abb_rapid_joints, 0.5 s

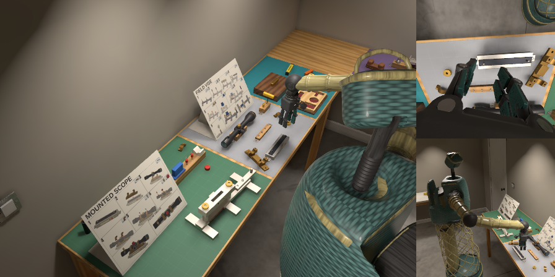R joints 96 69 65 90 93 72 22, 724 -568 145, -1 1 -100, 3 100 0, 47. Torso joints 836. Base. Camera -196 679 1347, 59 -46 -66, -61 -79 1
MoveAbsJ [96.4,68.9,65.1,90.4,92.8,71.7,22.3], vmax, fine, tool0;
g_MoveTo 46.7;
Set_torso [835.9];
Set_base [0.0,0.0,0.0];

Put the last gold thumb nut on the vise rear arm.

MoveAbsJ [92.0,63.1,66.1,70.0,98.6,70.4,6.6], vmax, fine, tool0;
